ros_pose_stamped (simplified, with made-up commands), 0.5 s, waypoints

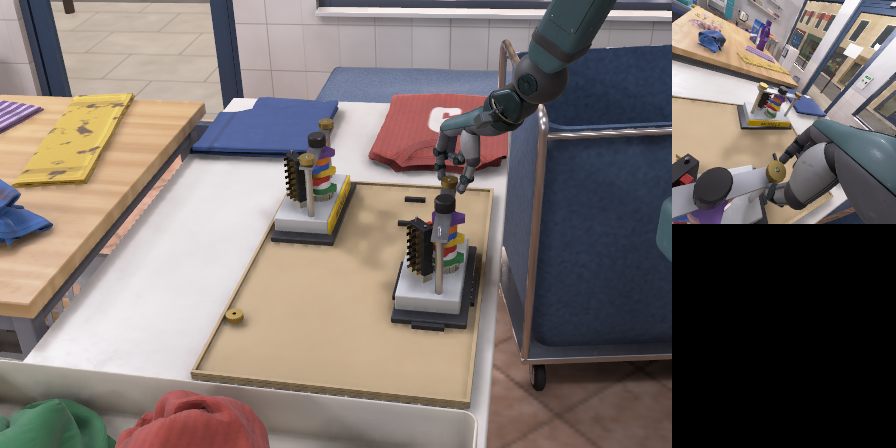R 231 -426 165, 22 -2 -98, 6 -100 3, 19, tips 15 23 124, 15 71 125, 7 44 73. Base. Camera 931 547 805, -38 -77 -52, -88 47 -5
pose: {position: {x: 0.2314, y: -0.4262, z: 0.1650}, orientation: {x: 0.993, y: 0.032, z: 0.108, w: 0.014}}
gripper: {position: 0.0194}
thumb: {thumb_x: 0.0147, thumb_y: 0.0227, thumb_z: 0.1245}
index: {index_x: 0.0151, index_y: 0.0706, index_z: 0.1252}
middle: {middle_x: 0.0067, middle_y: 0.0437, middle_z: 0.0731}
base: {forward: 0.0000, left: 0.0000, turn_left: 0.000}

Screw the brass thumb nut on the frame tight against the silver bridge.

pose: {position: {x: 0.2360, y: -0.4255, z: 0.1647}, orientation: {x: 0.938, y: 0.326, z: -0.103, w: 0.059}}
gripper: {position: 0.0195}
thumb: {thumb_x: 0.0145, thumb_y: 0.0229, thumb_z: 0.1245}
index: {index_x: 0.0154, index_y: 0.0711, index_z: 0.1252}
middle: {middle_x: 0.0057, middle_y: 0.0437, middle_z: 0.0741}
